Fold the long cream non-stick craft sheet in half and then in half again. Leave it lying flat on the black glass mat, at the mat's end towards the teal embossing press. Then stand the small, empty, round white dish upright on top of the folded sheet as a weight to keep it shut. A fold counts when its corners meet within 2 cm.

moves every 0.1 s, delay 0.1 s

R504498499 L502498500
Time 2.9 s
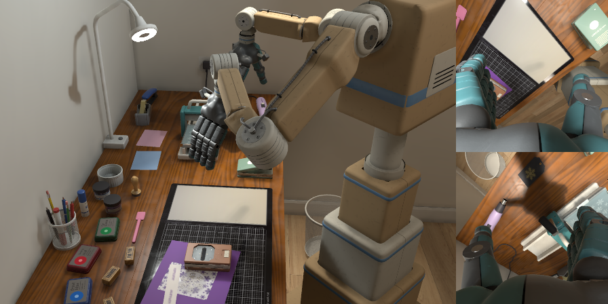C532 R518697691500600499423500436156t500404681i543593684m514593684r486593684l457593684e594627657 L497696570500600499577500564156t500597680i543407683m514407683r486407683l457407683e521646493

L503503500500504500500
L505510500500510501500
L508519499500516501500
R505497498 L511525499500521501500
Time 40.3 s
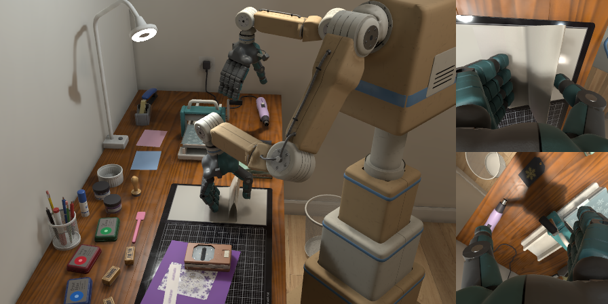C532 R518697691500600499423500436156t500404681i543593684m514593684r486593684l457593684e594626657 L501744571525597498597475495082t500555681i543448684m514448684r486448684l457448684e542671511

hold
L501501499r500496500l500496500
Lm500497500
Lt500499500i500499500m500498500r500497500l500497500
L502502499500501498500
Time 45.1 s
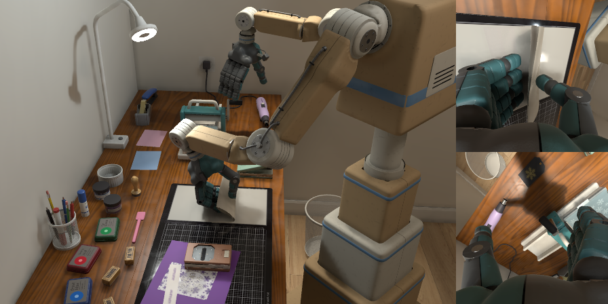C532 R518697691500600499423500436156t500404681i543593684m514593684r486593684l457593684e594627657 L498744571548588497588452495024t500521677i543471683m514471683r486471683l457471683e529667521

L501497500501500511500
L499498499501500514500t500501501
L496499499501499515500t500508502i500500501m500500501r500500501l500500501
L496499500501499513500t500516503i500496501m500496501r500496501l500496501
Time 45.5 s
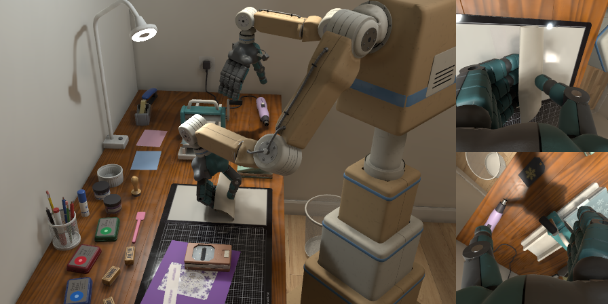C532 R518697691500600499423500436156t500404681i543593684m514593684r486593684l457593684e594627657 L497744571533594498594467495022t500520678i543472683m514472683r486472683l457472683e534668516

L497499501501500511500t500512502i500500501m500500501r500500501l500500501
L498500501500500509500t500516501i500495500m500495500r500495500l500495500
L499501500500500508500t500510501i500499500m500499500r500499500l500499500
L499500500500500507500t500514500i500494500m500494500r500494500l500494500
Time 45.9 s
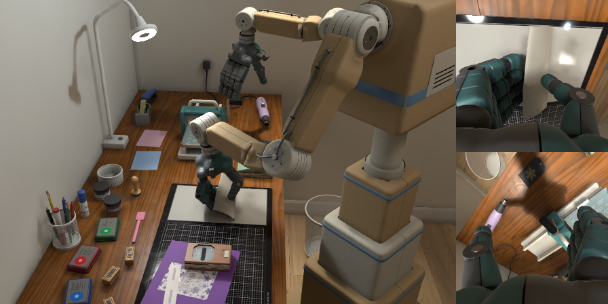C532 R518697691500600499423500436156t500404681i543593684m514593684r486593684l457593684e594626657 L495745572517598499598483495038t500533680i543469683m514469683r486469683l457469683e539670511

L500500499500500507500t500509500i500498500m500498500r500498500l500498500
L499500500501500507500t500513500i500493500m500493500r500493500l500493500
L500500500501500506500t500509500i500497500m500497500r500497500l500497500
L500500500500500506500t500511500i500493500m500493500r500493500l500493500
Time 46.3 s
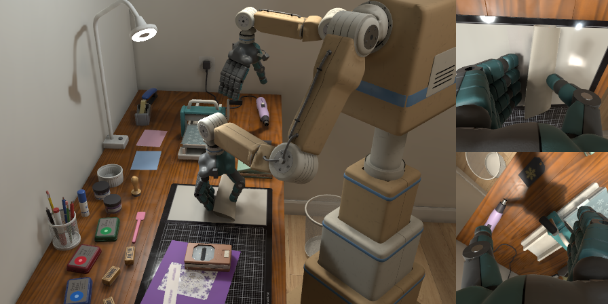C532 R518697691500600499423500436156t500404681i543593684m514593684r486593684l457593684e594626657 L494745572506600500600494495057t500546680i543463684m514463684r486463684l457463684e544671509

L500501500500500507500i500495500m500495500r500495500l500495500
L501501500500500507500
L502500499500500506500t500503500
L503499500500500504500t500501500
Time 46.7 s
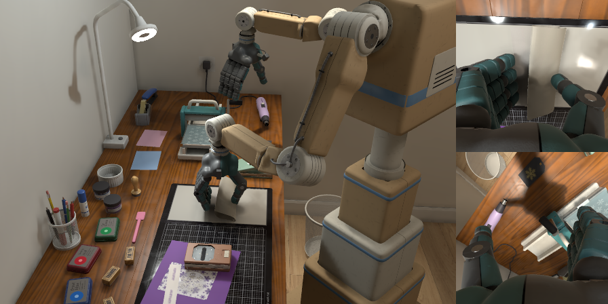C532 R518697691500600499423500436156t500404681i543593684m514593684r486593684l457593684e594626657 L493746572497600500600503495067t500552680i543459684m514459684r486459684l457459684e549673508

L502499500t500498500
Lt500497500
Lt500495500
Lt500494500
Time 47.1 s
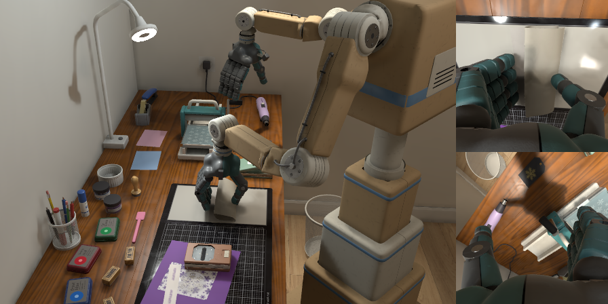C532 R518697691500600499423500436156t500404681i543593684m514593684r486593684l457593684e594626657 L494746572495600500600505495067t500551680i543459684m514459684r486459684l457459684e550674508

Lt500494500
Lt500494500
Lt500495500
Lt500495500
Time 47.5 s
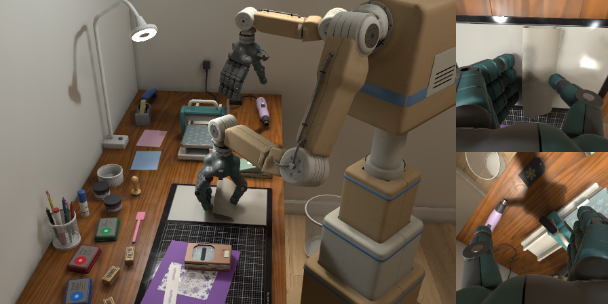C532 R518697691500600499423500436156t500404681i543593684m514593684r486593684l457593684e594626657 L494746572496600500600504495062t500546680i543459684m514459684r486459684l457459684e550674508

hold
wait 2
L500489500500500498500
L500480500500500496500t500499500
L500476500500500496500t500501500
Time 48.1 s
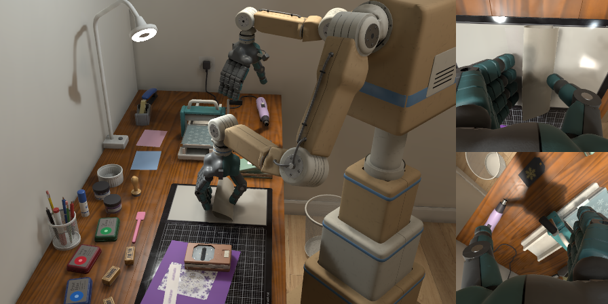C532 R518697691500600499423500436156t500404681i543593684m514593684r486593684l457593684e594626657 L493744572497600500600503495059t500543680i543459684m514459684r486459684l457459684e547672507

L503475500500501496500
L508476499500500496500t500502500
L512480499500500496500
L516487499499500496500
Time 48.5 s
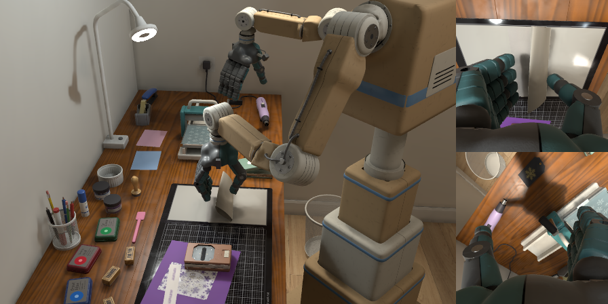C532 R518697691500600499423500436156t500404681i543593684m514593684r486593684l457593684e594626657 L494735572503600500600497495059t500543680i543459684m514459684r486459684l457459684e543669505

L517492499499500497500
L512496500500500498500
hold
hold
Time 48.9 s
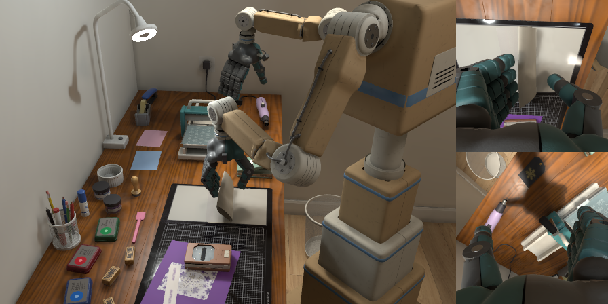C532 R519697691500600499423500436156t500404681i543593684m514593684r486593684l457593684e594626657 L500731571507600500600493495060t500544680i543459684m514459684r486459684l457459684e544669504

hold
hold
L507488499500500499500
L515481499500500498500
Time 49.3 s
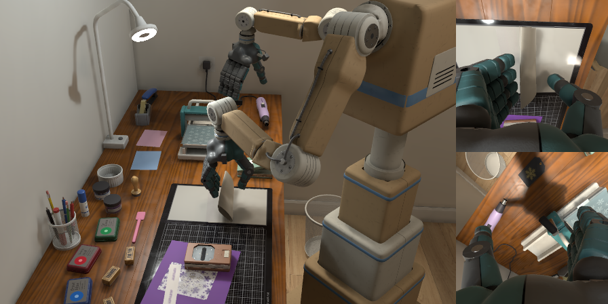C532 R518697691500600499423500436156t500404681i543593684m514593684r486593684l457593684e594626657 L500732571507600500600493495060t500544680i543459684m514459684r486459684l457459684e544669504

L523487499500500498500
L527500498500500498500
L526512499
L520520499
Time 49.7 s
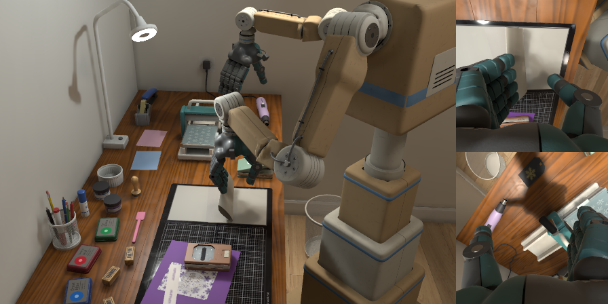C532 R518697691500600499423500436156t500404681i543593684m514593684r486593684l457593684e594626657 L508728571510600500599490495060t500544680i543459684m514459684r486459684l457459684e547669501

L512521500
L505519500
L501516500
L499514499
